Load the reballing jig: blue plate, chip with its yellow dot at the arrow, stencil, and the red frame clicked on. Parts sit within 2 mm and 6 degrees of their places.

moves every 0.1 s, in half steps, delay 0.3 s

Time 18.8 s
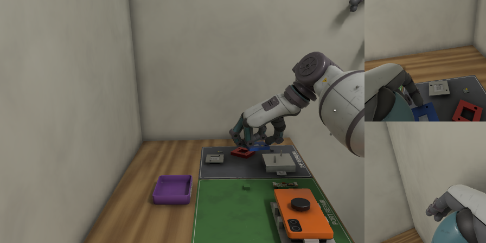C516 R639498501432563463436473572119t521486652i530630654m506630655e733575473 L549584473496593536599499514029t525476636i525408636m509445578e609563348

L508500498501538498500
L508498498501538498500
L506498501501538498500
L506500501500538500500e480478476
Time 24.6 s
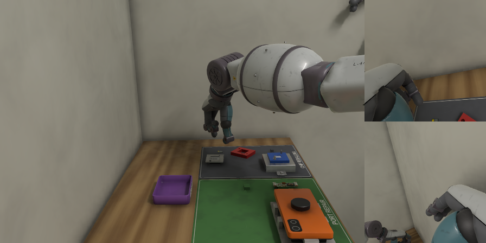C516 R639498501432563463436473572119t521486652i530630654m506630655e733575473 L526588500503600501540500408033t524479639i523405640m509446592e597525383

hold
hold
hold
L502510501t500497495i501503495
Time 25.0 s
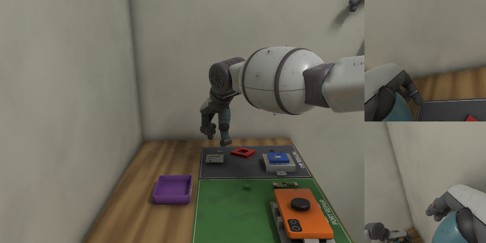C516 R639498501432563463436473572119t521486652i530630654m506630655e733575473 L524590502500600501543501410033t524479639i523405640m509446592e598525384

L505518503500502502500t500494494i501507495
L507522504t500491496i501509497
L507522504t500491499i501510500
L505522503i500505500
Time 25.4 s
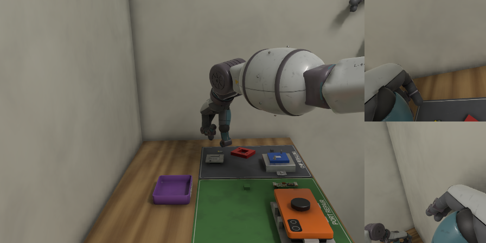C516 R639498501432563463436473572119t521486652i530630654m506630655e733575473 L524591502500600501543502410030t524477636i524407637m509446592e599526384

L504520501t500496500i500504500
L502516501500502502500t501500500
L500514502t500500499i500501500
L500514500t500502499i500502499
